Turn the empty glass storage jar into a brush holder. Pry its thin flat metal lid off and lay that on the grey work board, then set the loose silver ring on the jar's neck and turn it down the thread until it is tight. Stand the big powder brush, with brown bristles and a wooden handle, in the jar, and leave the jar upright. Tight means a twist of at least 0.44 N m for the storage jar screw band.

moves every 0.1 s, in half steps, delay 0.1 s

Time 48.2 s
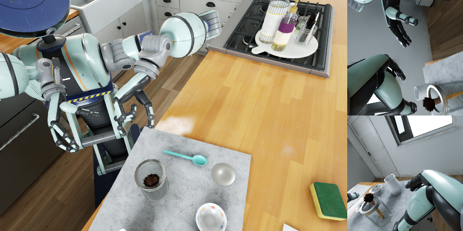C552 R431616331578557475468501405096t515488623i521604625m504606626r487607622e339560327 L469605324521562424596503529038t515490624i515417626m507456574r490460566e525595434

L499498504
hold
hold
hold
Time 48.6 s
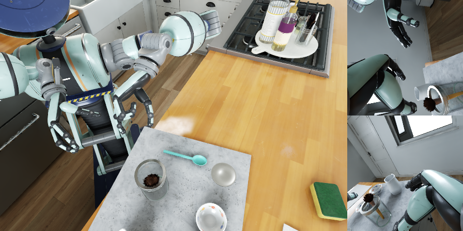C552 R431616331578557475468501405096t515488623i521604625m504606626r487607622e339560327 L469605325521562425596503529038t515490624i515417626m507456574r490460566e525595435

hold
hold
hold
hold
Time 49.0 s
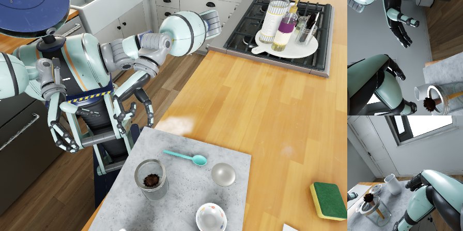C552 R431616331578557475468501405096t515488623i521604625m504606626r487607622e339560327 L469605325521562425596503529038t515490624i515417626m507456574r490460566e525595435

done
